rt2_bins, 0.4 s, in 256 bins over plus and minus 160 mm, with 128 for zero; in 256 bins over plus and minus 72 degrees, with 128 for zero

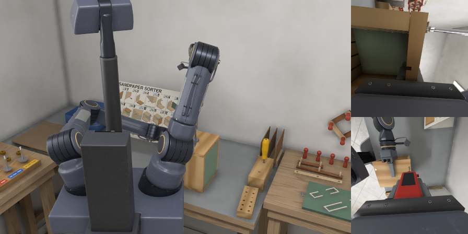R 434 -296 361, -1 -2 -100, 91 -41 0, 42. L 341 -287 193, -42 -91 0, 0 0 100, 15. Base. Camera -1112 -225 1019, 90 2 -43, 2 -100 0

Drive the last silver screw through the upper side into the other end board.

0 128 128 127 128 128 128 181 128 128 128 128 128 128 255 128 128 128
